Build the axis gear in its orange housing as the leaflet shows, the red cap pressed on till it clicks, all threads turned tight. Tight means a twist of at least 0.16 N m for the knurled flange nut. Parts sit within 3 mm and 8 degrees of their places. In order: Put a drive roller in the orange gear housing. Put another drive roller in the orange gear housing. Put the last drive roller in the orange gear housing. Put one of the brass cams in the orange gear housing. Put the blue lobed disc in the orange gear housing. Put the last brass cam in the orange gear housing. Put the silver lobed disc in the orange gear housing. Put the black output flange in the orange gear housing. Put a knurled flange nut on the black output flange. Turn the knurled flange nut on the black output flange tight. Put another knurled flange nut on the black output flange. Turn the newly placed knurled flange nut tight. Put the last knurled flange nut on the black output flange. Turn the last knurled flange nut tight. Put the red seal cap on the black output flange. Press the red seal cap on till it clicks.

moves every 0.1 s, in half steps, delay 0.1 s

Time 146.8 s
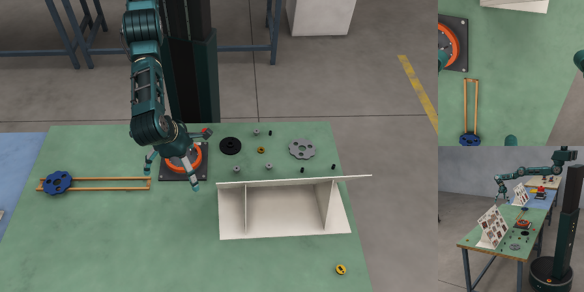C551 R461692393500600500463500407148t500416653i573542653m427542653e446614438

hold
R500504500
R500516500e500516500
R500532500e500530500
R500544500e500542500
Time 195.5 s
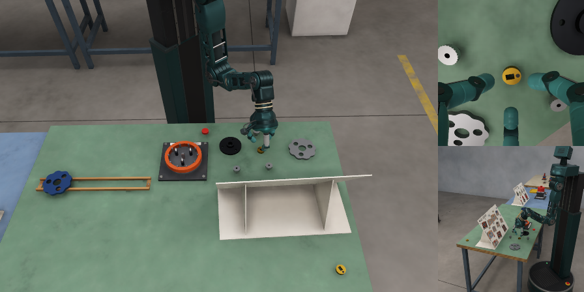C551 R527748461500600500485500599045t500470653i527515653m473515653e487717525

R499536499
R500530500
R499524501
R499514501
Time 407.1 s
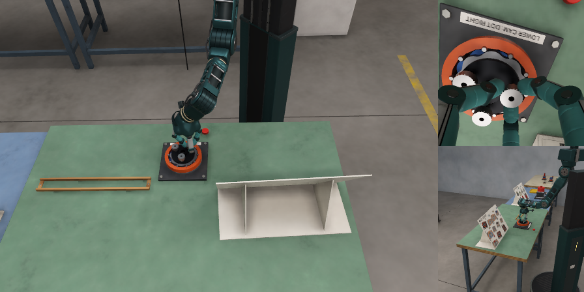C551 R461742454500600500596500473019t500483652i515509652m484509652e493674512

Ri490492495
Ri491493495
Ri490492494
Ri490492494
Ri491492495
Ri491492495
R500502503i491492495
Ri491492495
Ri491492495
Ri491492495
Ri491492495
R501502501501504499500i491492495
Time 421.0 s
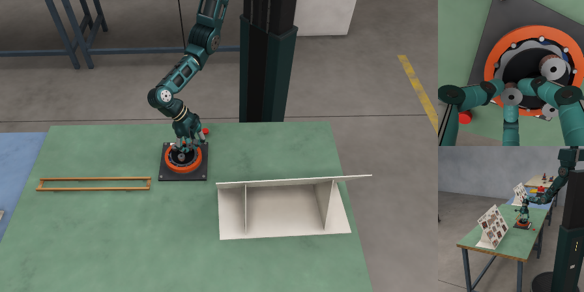C551 R461742453500600501403500524018t500482652i515509652m485509652e478669510

R499498501499614501500i485490491m514490492
R499498501499616501500i485490491m514490492
R499498501500612500500t500514493i485490491m514490492
R500498503499608501500i485490491m514490492
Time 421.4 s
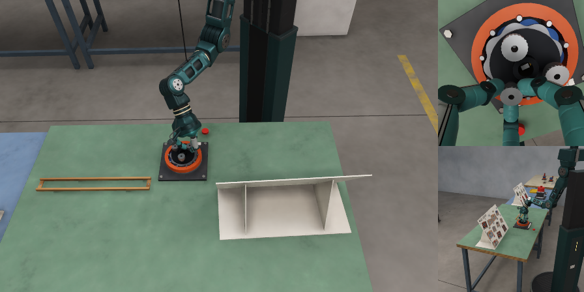C551 R461742453500600501455499589018t500482652i515509652m485509652e486677523

R500498503499592501500i485489491m514490492
R500498500499572501500i485489491m514490492
R500498500499542501500i485489491m514490492
Rt500510496i490492494m509493495
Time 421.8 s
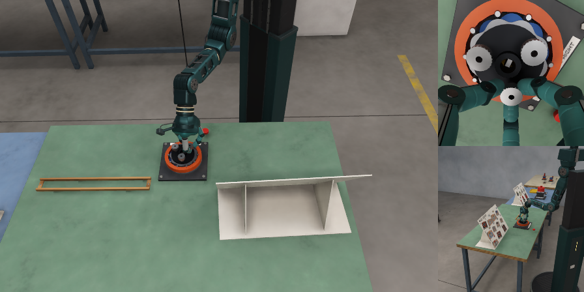C551 R461742453501600500516500599018t500483652i515509652m485509652e492679529

Ri490492494m509493495
Ri490492494m509493495
Ri490491494m509493495
Ri490491494m509492495
R500496503i490491494m509492495
Ri490491494m509492495
Ri490491494m509492495
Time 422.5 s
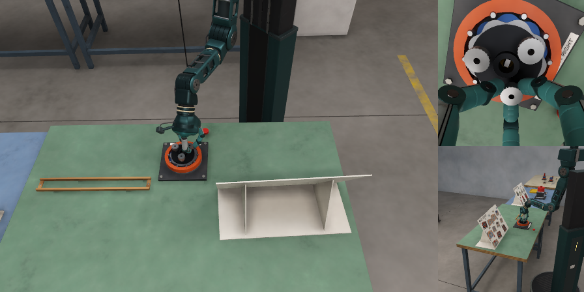C551 R461742453500600499518501598019t500482653i516509652m485509652e493680530

Ri490491494m509492495
Ri490491494m509492495
Rt500511495i489491494m510492495
R500496503501496501500t500506497i494495496m505495497
R500496503501490501500t500501500i499499500m501500500
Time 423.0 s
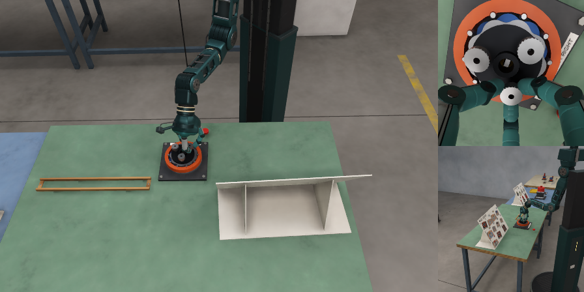C551 R461742453500600499518500598019t500482653i515509652m485509652e493680530

R500498503500472500500t500499500i501500500m499500500
R500498503501446499500t500498500i501501500m499501500
R500498503501420499500t500498499i502501499m498501499
R499500501500398500500t500498499i503501499m498501499
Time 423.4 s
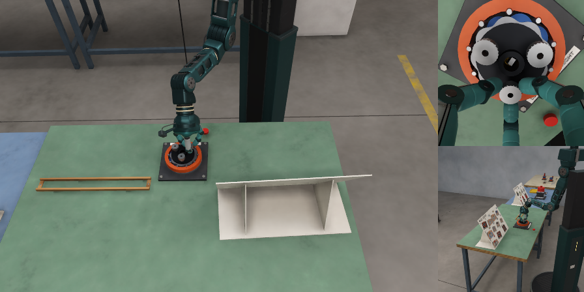C551 R461742454500600501488499599023t500479653i517510653m483510653e491679529

R499500499500388500500t500496499i504502500m496502500
R499500499500384500500
R499500499500384500500
R499500499501384499500
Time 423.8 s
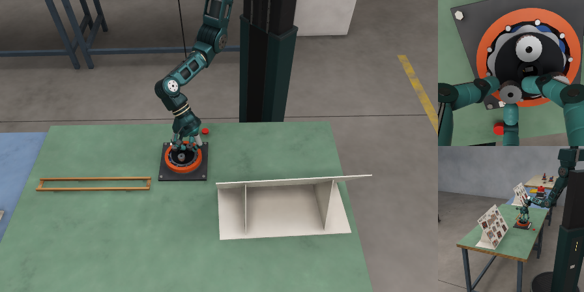C551 R461742454499600500418499557031t500475652i520512652m480511652e484675520

R499500499501384499500t500501500
R500500500501384499500
R501498499503384500500
R501498499501384501500
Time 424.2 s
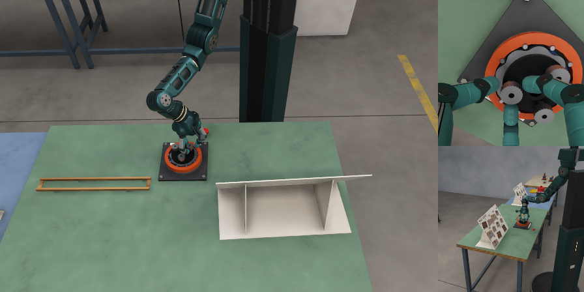C551 R461742454500600499403500474031t500476652i521512652m480512652e476666506

R500498500501384501500
R500500500501384501500
R500500500501384501500
R500500500500382500500
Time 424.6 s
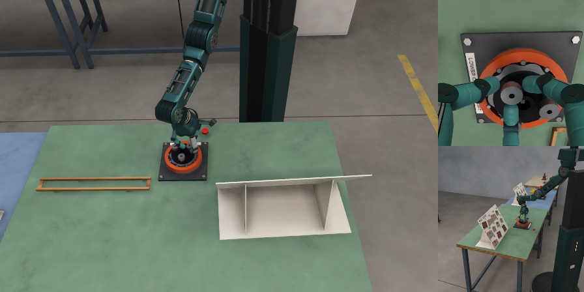C551 R461742454500600500457500410031t500476652i521512652m480512652e477657494

R501500499500382500500
R501500499500384503500
R501500501500384503500
R501500501499384501500
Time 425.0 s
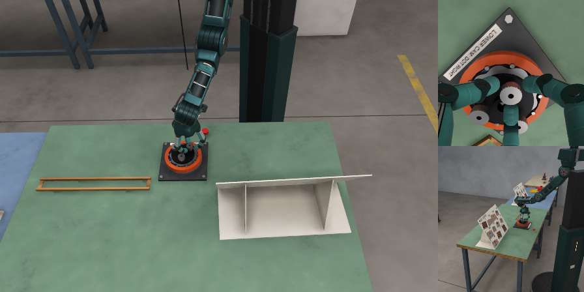C551 R461742453501600500542500409031t500476652i521512652m480512652e485662496

R500500500499384501500
R500500500499384501500
R500502500499384501500
R499502501499384501500
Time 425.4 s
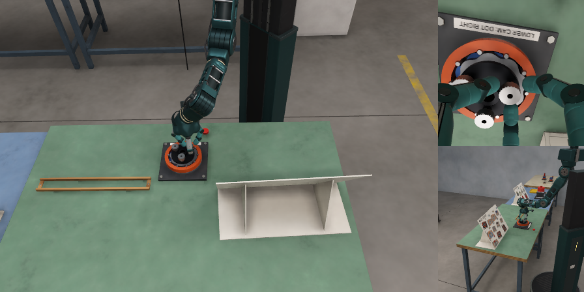C551 R461742453501600501597499474031t500476652i521512652m480512652e492672510

R501500501497384500500
R500500500497386500500
R500500500497396500500
R499500499496416499500
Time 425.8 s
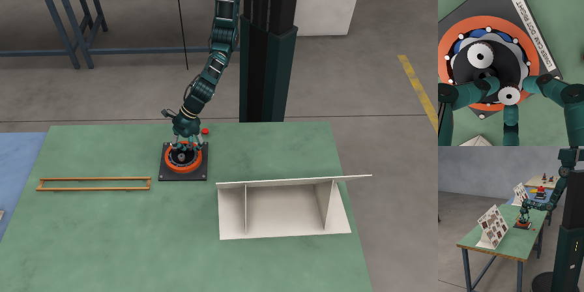C551 R461742454500600502583499556031t500476652i521512652m480512652e495678524

R499500499496440499500
R499500499497470500500
hold
hold
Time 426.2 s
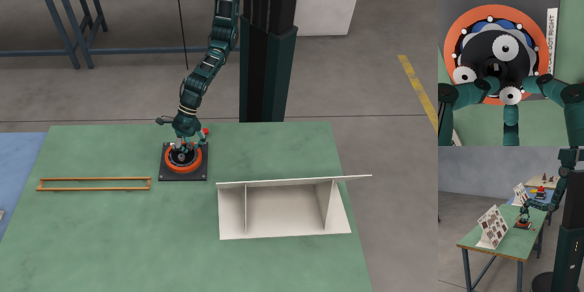C551 R461742453500600500558500582031t500476652i521512652m480512652e494680529

hold
hold
hold
R501502501
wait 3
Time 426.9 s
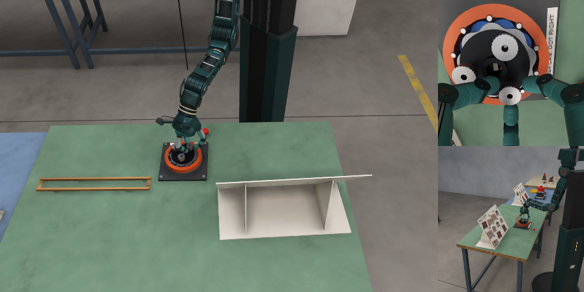C551 R461742454500600500558500581031t500476652i521512652m480512652e495680530

R500500500500502500500t500504500i496498500m504498500
R500500500500504500500
R500500500500506500500t500504500i496498500m504498500
R500500500500508500500t500504500i496497500m504498500
R500500500500516500500t500499500i496498500m504498500
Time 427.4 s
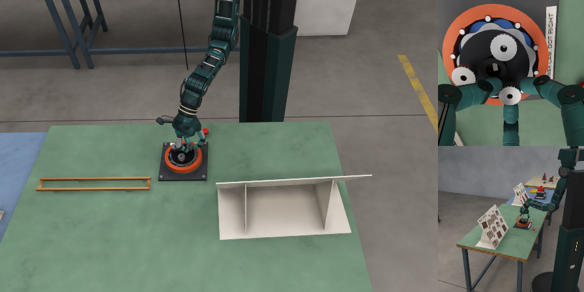C551 R461742454500600500560500580024t500480652i518510652m483510652e495680529

R500500500500526500500t500499500i496497500m501500500
R500500500500546500500t500503499i497498498m504498498
R500500500500566500500t500510497i492495495m510494495
R499500499503588500500t500515494i487492492m516491491
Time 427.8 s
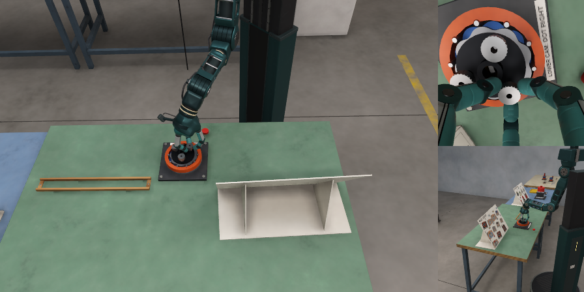C551 R461742454500600500576500565021t500479653i515509653m484509653e495679528

R499500499503606500500t500515493i485491491m517490490
R500500500500614500500
R500500500500614500500t500513494
R499500501501616499500m516490491
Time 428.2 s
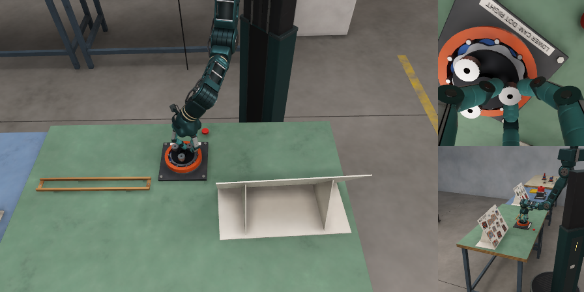C551 R461742453500600500600500497018t500481652i514508652m485509652e494676517

R499498501501616499500
R499498501503614500500
R499498501503614500500
R499498501501616499500
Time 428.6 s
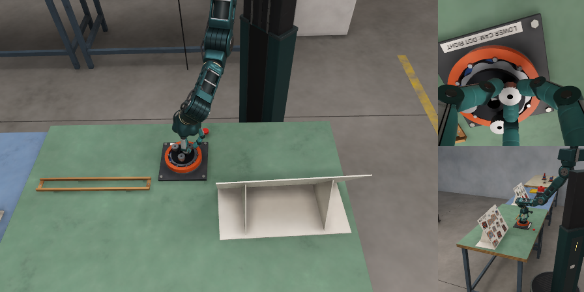C551 R461742453500600500562500422018t500481652i514508652m485509652e489667501

R500498503499616499500
R500498503499616499500i486492492m516489491
R500498503500616497500m516489491
R500498503500614497500m515489491
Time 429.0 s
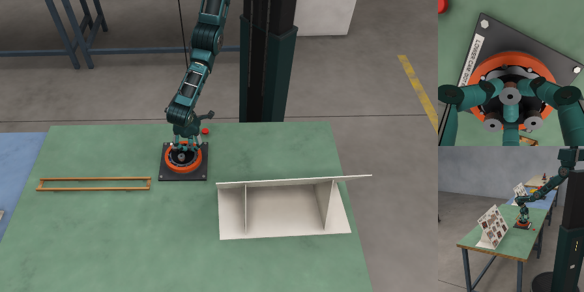C551 R461742453499600499481499402018t500482652i514508652m485509652e480658492

R500498503499616499500i486491492m515489491
R500498503499616499500m515489491
R500498503499616499500i486491492m515489491
R501498501499616499500m515489491
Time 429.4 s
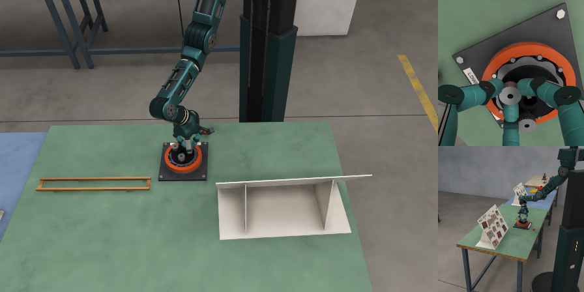C551 R460742453499600501413500451018t500482652i515508652m485509652e475661499

R501498501497616500500m515489491
R501498501497616500500i486491492m515489491
R501498501497616500500i486491492m515489491
R501498501496616501500i486491492m515489491
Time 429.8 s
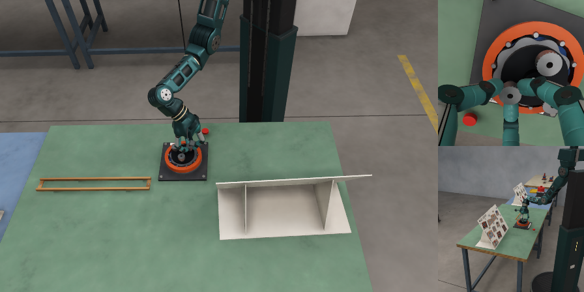C551 R460742454500600502406500534018t500481652i515508652m485509652e479671513

R501498501497616503500i486491492m515489491
R501498501497614503500i486491492m515489491
R501498501497610503500i486491492m514489491
R501498499497594503500i486491492m514489491
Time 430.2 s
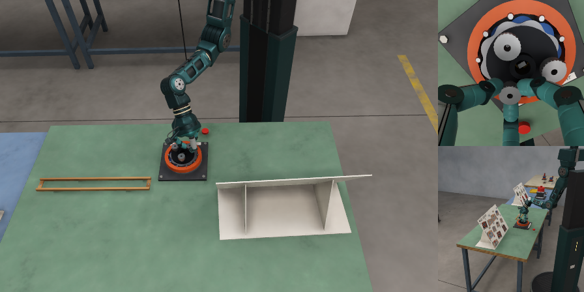C551 R461742454501600502464499593018t500481652i514508652m485508652e488678525

R501498499497572503500i486491492m514489491
R500496500496542501500i486491492m514489491
Ri486491492m514489491
Ri486491492m514489491
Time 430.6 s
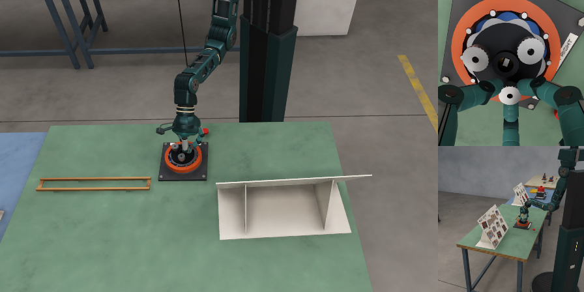C551 R461742454501600501517499599018t500481652i514508652m485508652e493680530

Ri487491492m514489491
Ri487491492m514489491
Ri487491492m514489491
R499496499i487491492m514489491
R499494499i487490492m514488491
Ri487490492m514488491
Ri487490492m514488491
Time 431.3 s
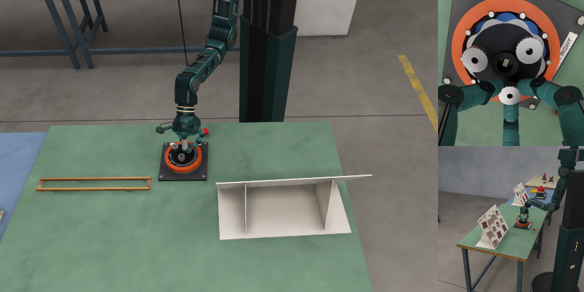C551 R461742454501600500518500598018t500481652i514508652m485509652e493680530

Ri487490492m514488491
Ri487490492m514488491
R499494499500498500500t500508497i493494496m508493495
R499494499500490500500t500501500i499499500m501499500
R499494499500472500500t500499500i501500500m499500500
R500496500500444500500t500498500i501501500m499501500
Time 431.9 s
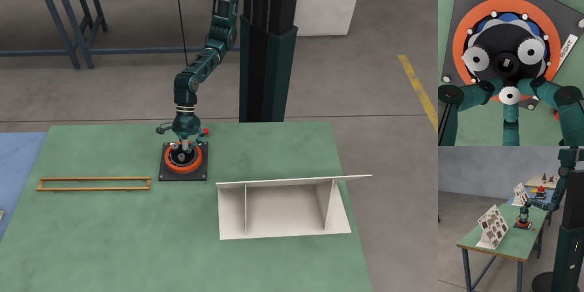C551 R461742454501600500512500599020t500480653i515509653m484509653e493680530

R501500501501418501500t500497499i501501499m499500499
R500502500500400500500i502501499m498501499
R500502500501388499500t500497500i503502500m497502500
R500500500500384500500i503502500
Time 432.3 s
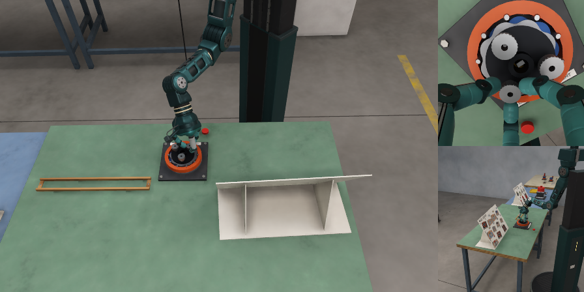C551 R461742454500600500450500587025t500478652i517510652m482510652e488678526

R500500500500384500500m497501500
R500500500501384499500i502501500
R500500500501384499500
R500500500501384499500
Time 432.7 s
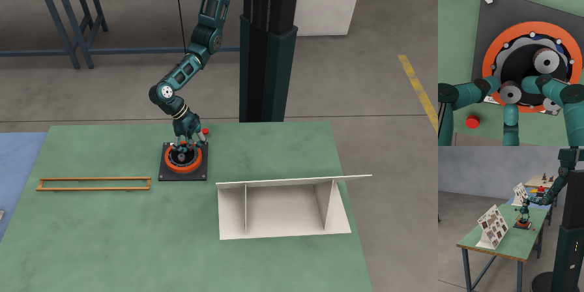C551 R460742453499600499402499518031t500476652i520512652m480512652e479671513

R501500501503384500500
R501500501503384500500
R501500501501384501500
R500500500501382501500
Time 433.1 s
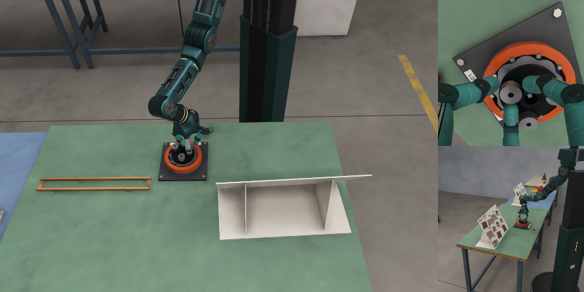C551 R461742453500600499423500436031t500476652i521512652m479512652e475661499

R500500500501384501500
R500498500501384501500
R501500501501384501500
R501502501500384503500
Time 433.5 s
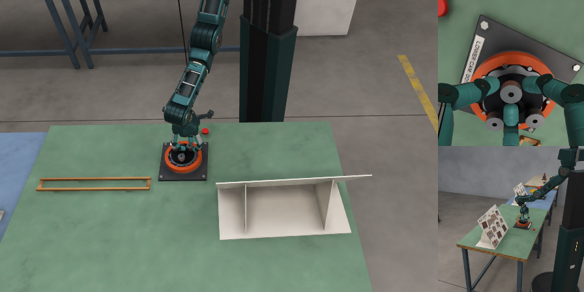C551 R461741453501600500499500400031t500476652i521512652m479512652e480658493

R501502501500382503500
R501500501499382501500
R500500500499384501500
R500502500499384501500
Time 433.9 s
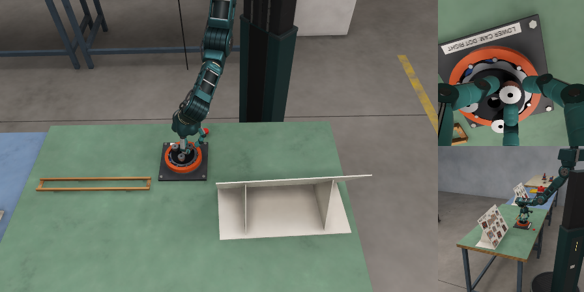C551 R461742453501600500577499436031t500476652i521512652m479512652e489667502

R500502500499384501500
R499500501499384501500
R500500503497384500500
R501500501497386500500
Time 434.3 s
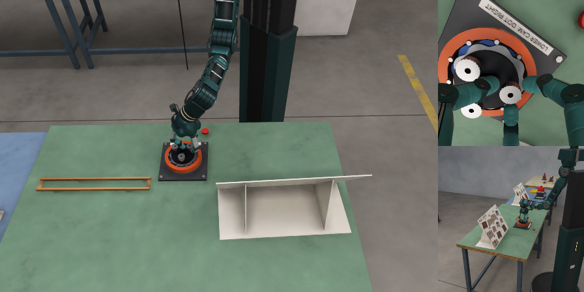C551 R461742453501600502599499517031t500476652i521512652m479512652e494676517

R500500500496396501500
R499500499496416501500
R499500499497440500500
R499500499499470499500
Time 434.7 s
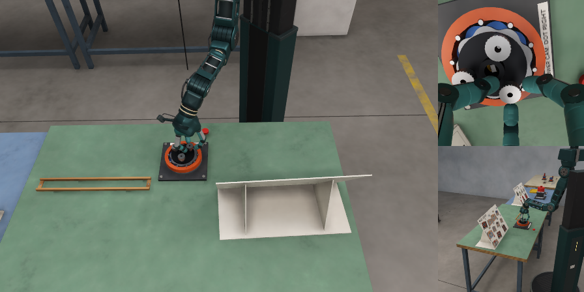C551 R461742453499600501564500577031t500476652i521512652m479512652e495679528

hold
hold
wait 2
R501502501
R501504501
